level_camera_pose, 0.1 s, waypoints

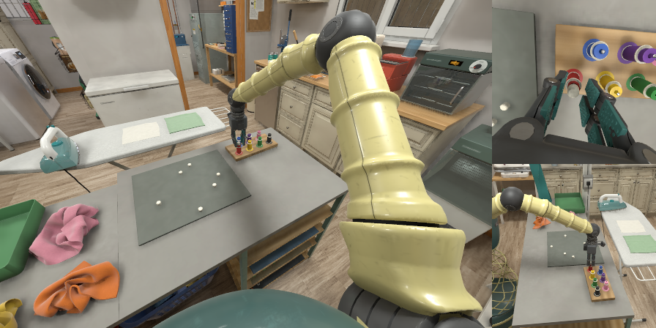R -39 523 800, 0 100 1, 95 -1 32, 32. Base. Camera 625, 0 65 76, 100 0 0
R490631450500600501595499532032 B500500500

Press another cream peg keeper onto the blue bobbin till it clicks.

R490630450500600501595500532031
